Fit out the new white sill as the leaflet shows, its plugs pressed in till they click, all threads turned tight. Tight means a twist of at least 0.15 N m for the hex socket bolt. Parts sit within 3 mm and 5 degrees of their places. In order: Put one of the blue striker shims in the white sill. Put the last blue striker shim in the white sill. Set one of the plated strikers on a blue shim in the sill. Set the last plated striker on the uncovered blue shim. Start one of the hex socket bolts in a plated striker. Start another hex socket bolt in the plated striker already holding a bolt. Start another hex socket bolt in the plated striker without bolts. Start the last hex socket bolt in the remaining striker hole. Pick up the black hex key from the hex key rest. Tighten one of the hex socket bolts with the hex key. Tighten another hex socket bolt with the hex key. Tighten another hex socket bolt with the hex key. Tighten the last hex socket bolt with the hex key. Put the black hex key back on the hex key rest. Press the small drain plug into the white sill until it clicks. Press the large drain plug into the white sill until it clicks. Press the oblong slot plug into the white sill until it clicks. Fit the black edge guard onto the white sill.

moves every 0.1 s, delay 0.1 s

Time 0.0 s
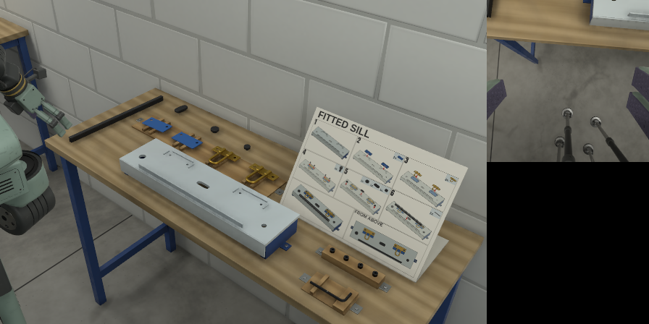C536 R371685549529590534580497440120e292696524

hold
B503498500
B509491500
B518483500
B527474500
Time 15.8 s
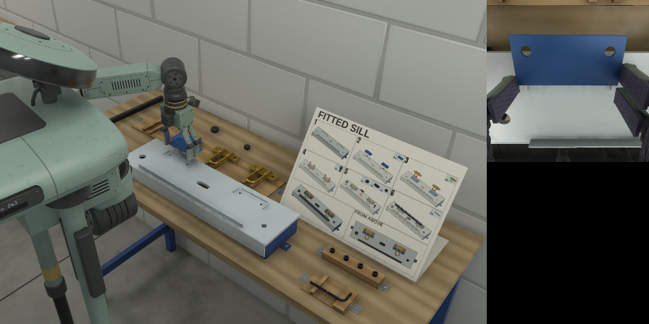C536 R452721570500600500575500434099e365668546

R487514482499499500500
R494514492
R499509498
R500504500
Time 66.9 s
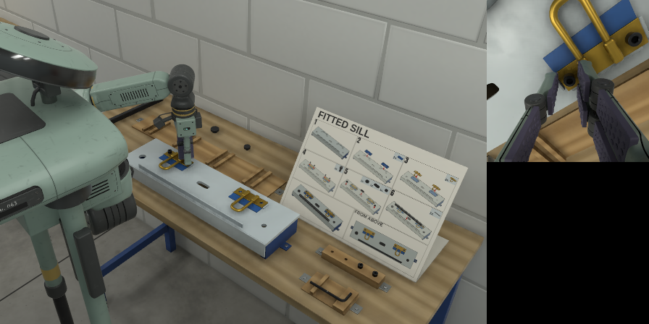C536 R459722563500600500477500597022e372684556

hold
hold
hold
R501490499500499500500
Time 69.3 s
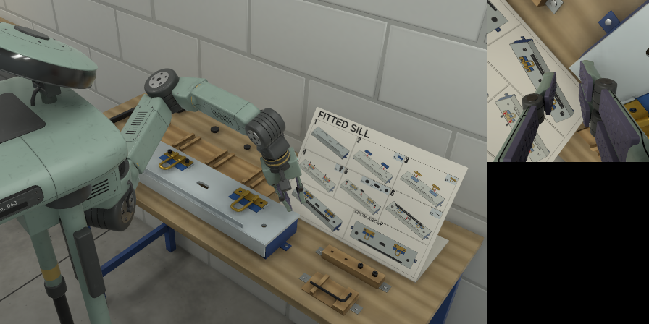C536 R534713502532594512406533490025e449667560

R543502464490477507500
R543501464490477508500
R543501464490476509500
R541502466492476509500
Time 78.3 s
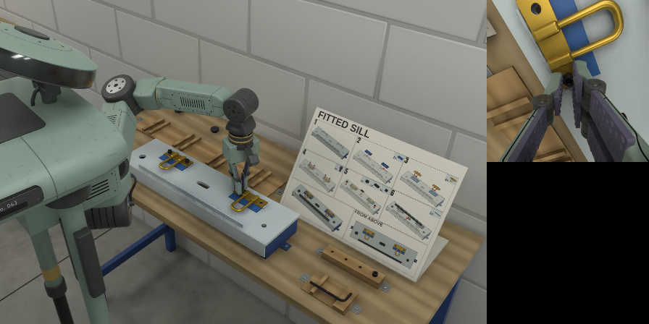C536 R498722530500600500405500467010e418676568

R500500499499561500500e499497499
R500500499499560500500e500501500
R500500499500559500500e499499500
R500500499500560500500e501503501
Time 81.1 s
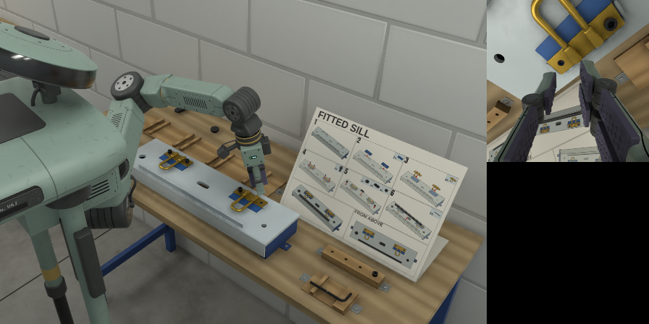C536 R512713518523597503485500599025e426672567

R540498469489465482500
R540498469486465484500
R541498468484465487500e541498491
R540499468483465492500e551508490
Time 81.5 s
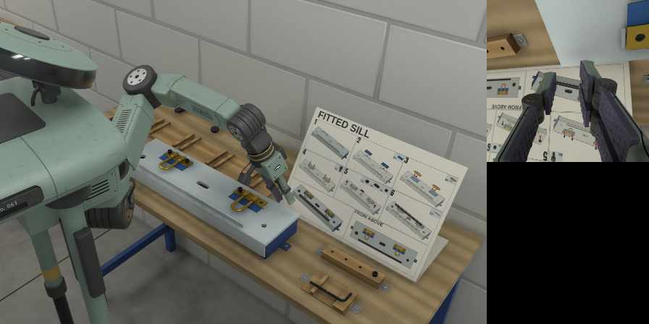C536 R528713505543590506442523578025e436666563

R541501467482465495500e555505484
R540501468482465499500e553497477
R539501468482465502500
R538502469482466507500
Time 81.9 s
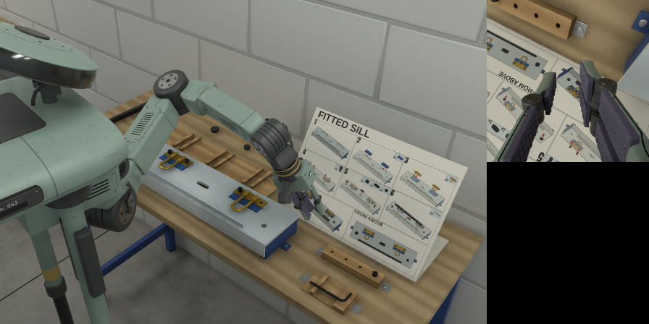C536 R543712494547588507418541540025e458667556

R538502469483466510500
R537502469485465513500
R536502469487465515500
R535503470490465515500
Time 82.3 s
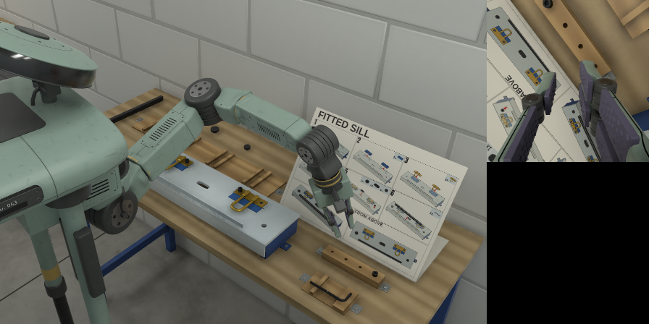C536 R561713479530595504407530479025e479666541

R534504471492466515500
R530510475494470514500
R524517480496476511500
R516528488498484507500
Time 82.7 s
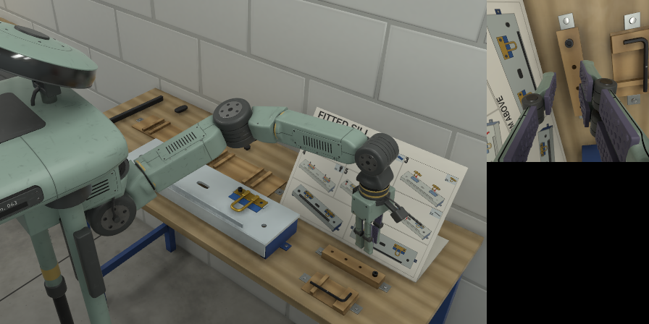C536 R574715467507600501424506436025e497668518

R508534494500492503500
R502533499500497500500
R500525499
R500514501
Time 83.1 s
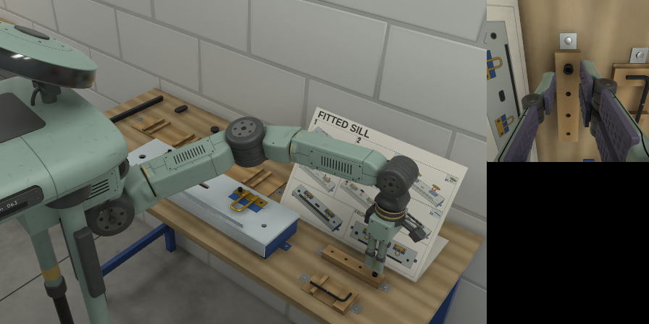C536 R578727463499600500434499424025e502675511

hold
hold
hold
hold
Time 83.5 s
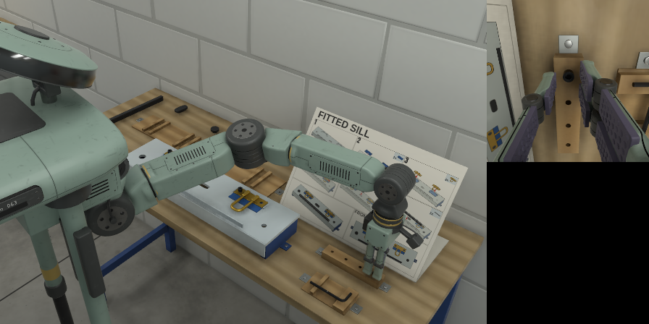C536 R578731464500600500434500424025e502677512

hold
R500505500
R500509499501500500475
R500508500
R500503499
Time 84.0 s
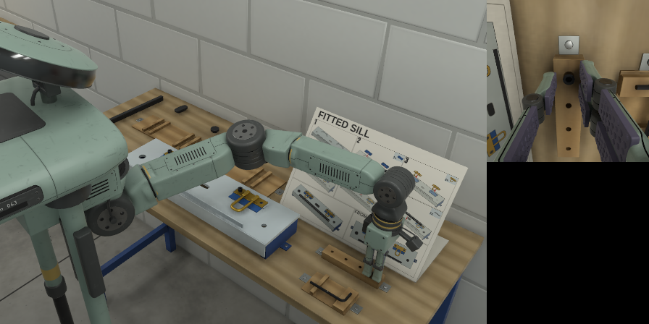C536 R578733463500600500434500424022e502678512

hold
hold
hold
hold
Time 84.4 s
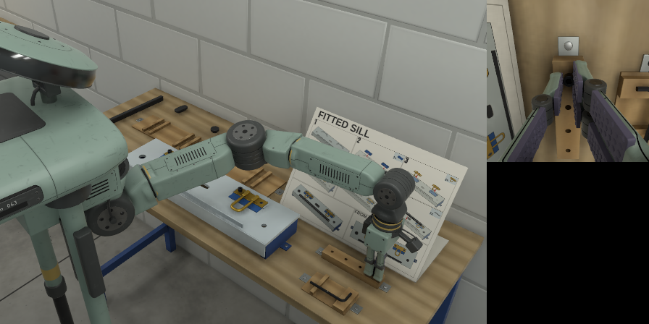C536 R578734463500600501434501424010e502678512

hold
hold
hold
R500489500
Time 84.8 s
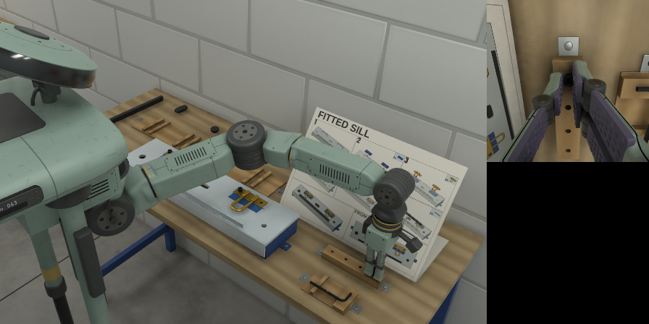C536 R578734463500600501434501424010e502678512

R500478501
R497473503500496499500e494484502
R492479507500490497500e488482513
R484484514499479492500
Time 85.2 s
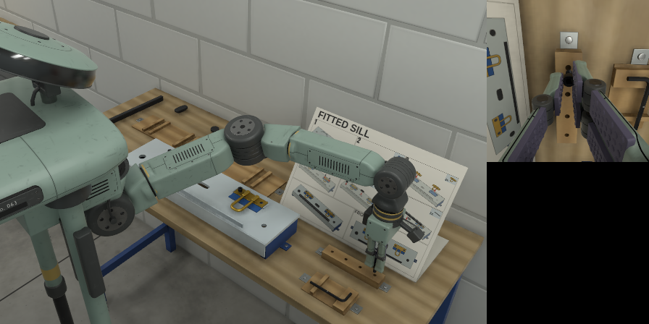C536 R578726464501600501437501422010e502674512

R476489520498469488500
R471491524496464486500e465492552
R469491525494461486500e463497550
R469490526492460486500e462505548
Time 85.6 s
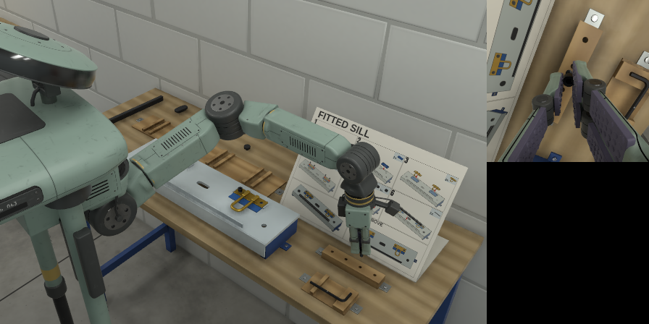C536 R568721473519598501477506403010e490667528

R469489526490460486500e461502541
R468490527488459488500e457499538
R467490527486459490500
R467492526484460494500
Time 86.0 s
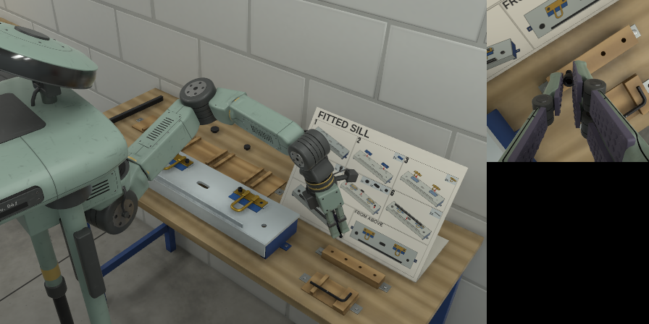C536 R556717482535593503528492404010e473667547

R467493527483460497500
R466493528483460500500
R466492528483460504500
R466493527484459508500e474508514
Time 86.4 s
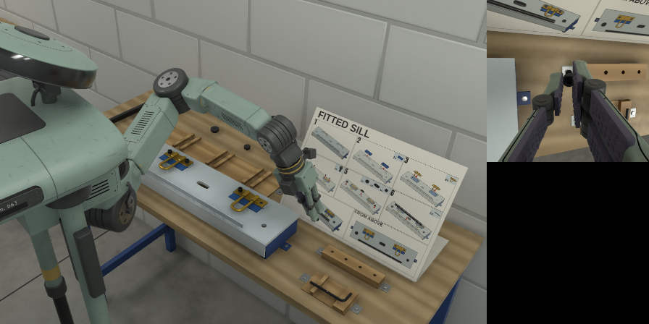C536 R540713495540592503577469445010e455665557

R466494527485460511500e480513512
R466495526487460513500e481504508
R467495526489460514500e480493503
R467494525491460515500
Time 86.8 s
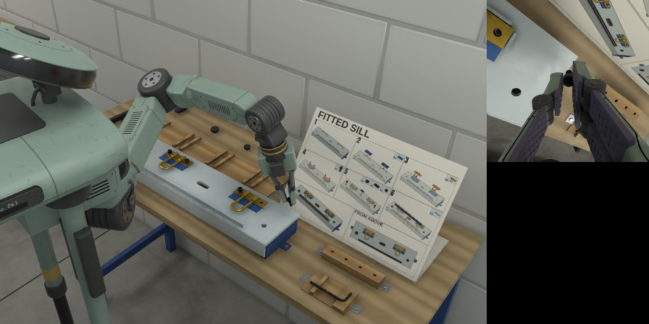C536 R526710506524597502597476502010e444668562

R468495525492460516500
R473495521495466514500
R479497517497474511500
R488502510499485507500
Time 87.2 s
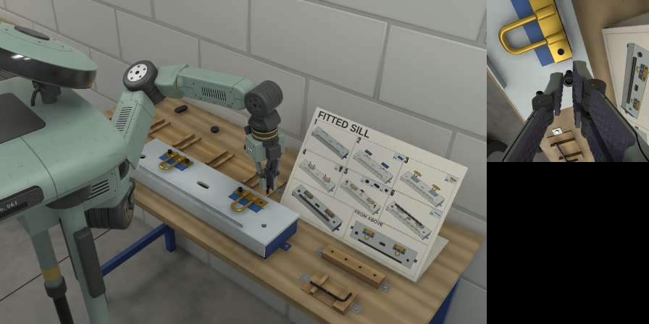C536 R514709516504600500585496553010e435662562

R494507505500492503500
R498507501
hold
hold
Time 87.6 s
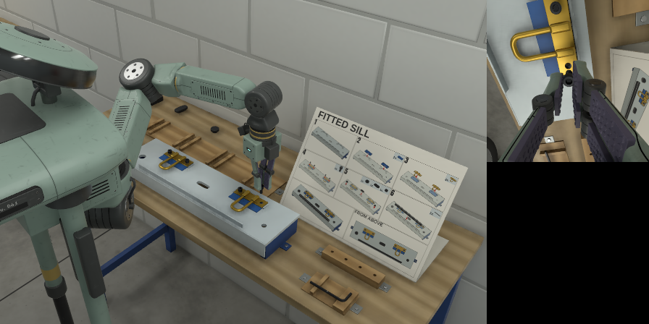C536 R511711518500600500579500562009e433661562

hold
R501507499
R501514499
R500519499
R500518499e502510504
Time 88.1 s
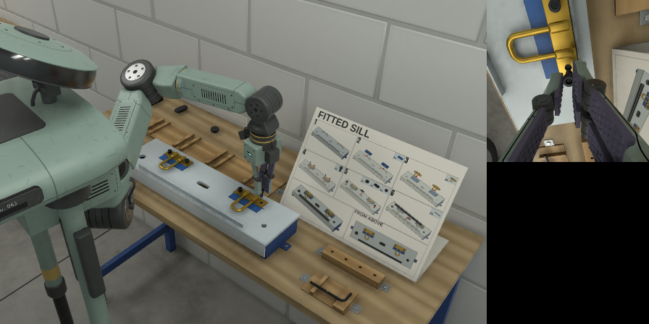C536 R512714518500600500579500561009e433662562

R500515499
R500511500
R500506500
hold
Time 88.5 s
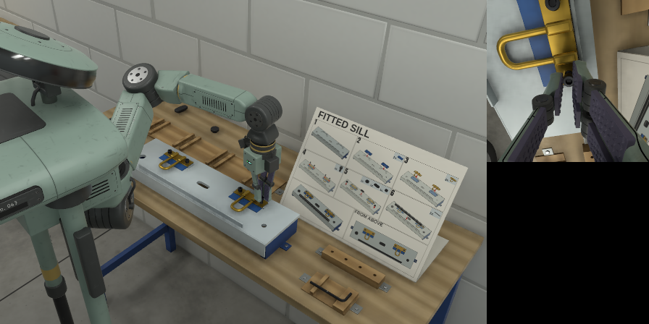C536 R512720517500600500579499561010e434665563

hold
hold
R500502500
R500504500499503500500
R500503500499516500500
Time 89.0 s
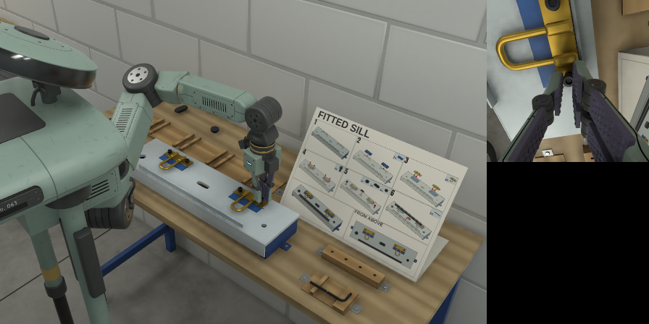C536 R512720517500600500579499561010e434665564

R500501500500531500500
R501500500500546500500
R501500500500555500500e509524506
R501500500500559499500
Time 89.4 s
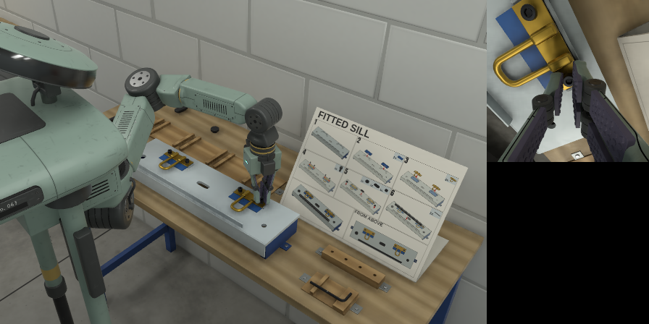C536 R512722518500600500597500526010e435670565

R501500500500560499500e503509502
R501500500500560499500
R501500500499560499500e500499499
R501500499499559500500e500500500
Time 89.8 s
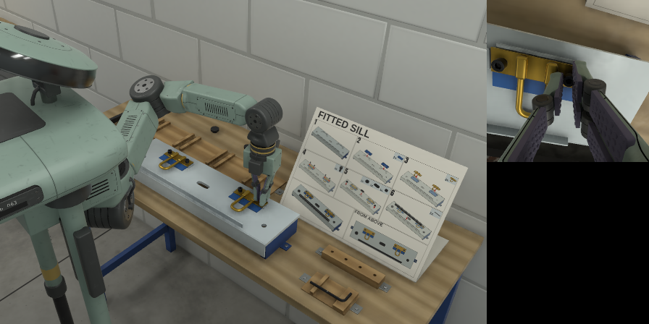C536 R512722518500600500583500444009e437676567

R501500499500560499500e501502500
R501500499500560499500e500501500
R501500499499560500500e500500500
R501500499499560500500e500497499
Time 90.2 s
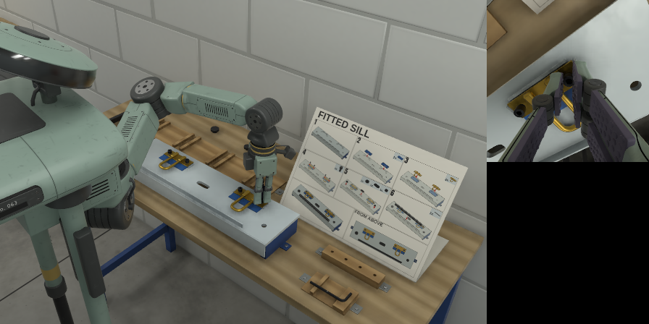C536 R512722518500600500512500401009e437676566

R501500499499560500500
R501500499499561500500e500499500
R501500499499560500500
R500500498499559499500e499497499
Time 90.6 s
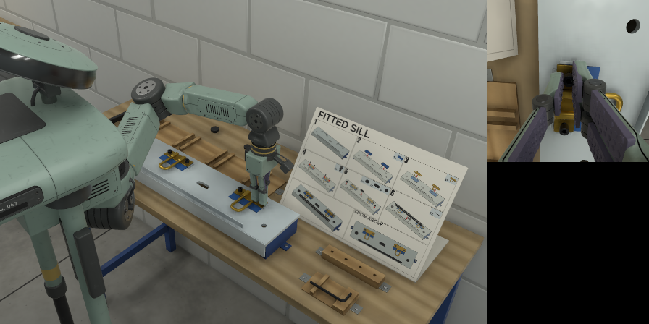C536 R512722518500600500432500426010e438676566

R500500499499561500500e500501500
R500500499500559500500e499496499
R500500499500561500500e500502501
R500500499500560500500e501500500
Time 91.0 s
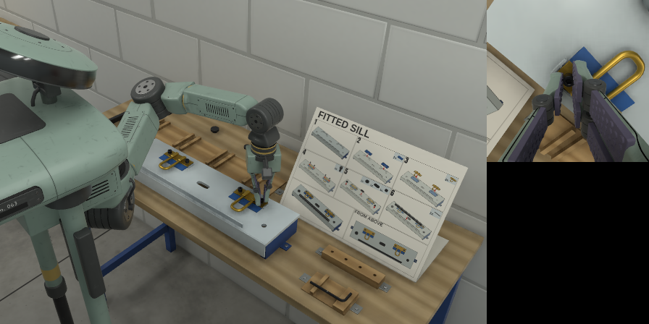C536 R512722518500600500400500492009e438676566

R500500499500561500500e500499500
R500500499499561500500e500503501
R500500499499560500500e499499500
R500500499500560500500
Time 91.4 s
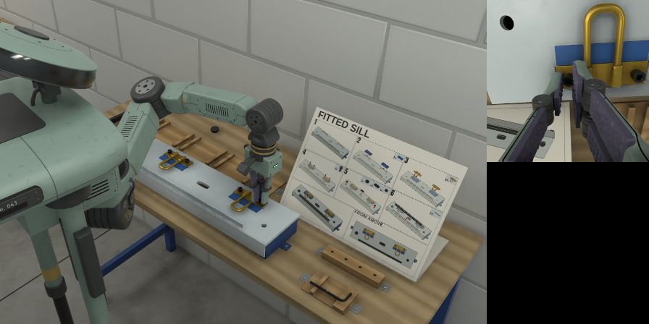C536 R512722517500600500437500578009e438676566

R500500500500558499500
R500500500500553500500
R500500500500545500500
R500500500500532500500
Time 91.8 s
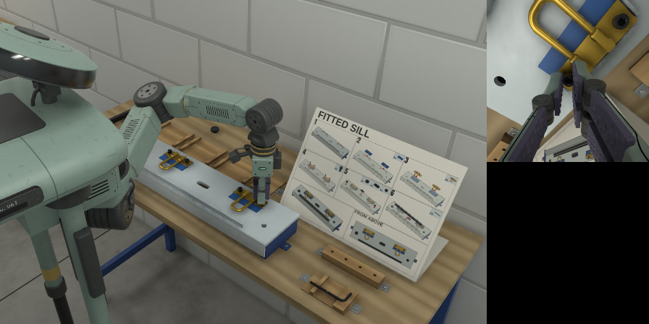C536 R512722517500600500513500599009e439681567

R500500500500518500500
R500500500499508500500
hold
hold
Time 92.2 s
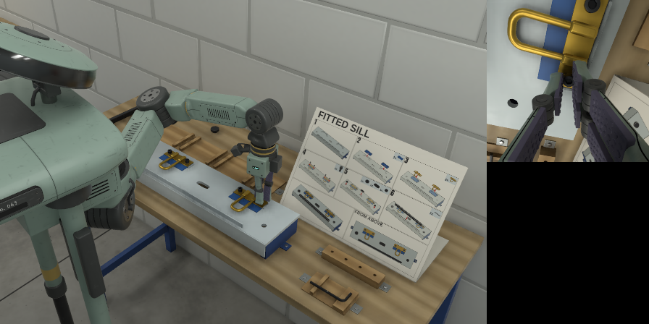C536 R512722517500600500544500590009e440684567

hold
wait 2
R500500500500500500512
R500499500
hold
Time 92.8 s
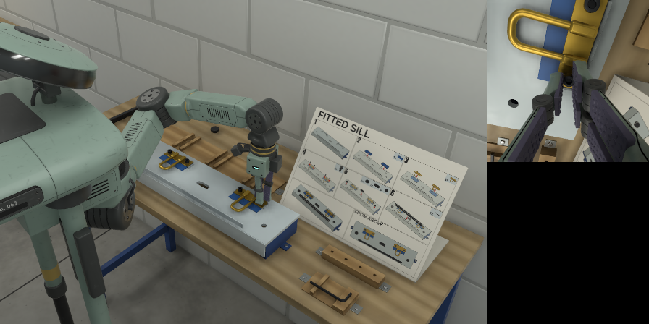C536 R512722517500600500544500590010e440684567

hold
hold
hold
hold
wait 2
